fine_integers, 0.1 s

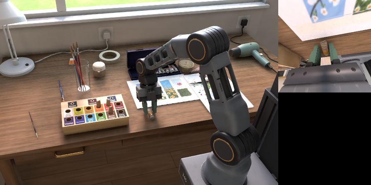R 224 -347 22, 0 32 -95, -100 2 1, 27. Base. Camera 525 496 794, -23 -76 -61, -96 27 3
22440,-34722,2216,-20288,20634,3453,2686,0,0,0

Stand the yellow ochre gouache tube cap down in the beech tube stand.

22489,-35188,2403,-18424,18728,6172,2686,-3,-3,3
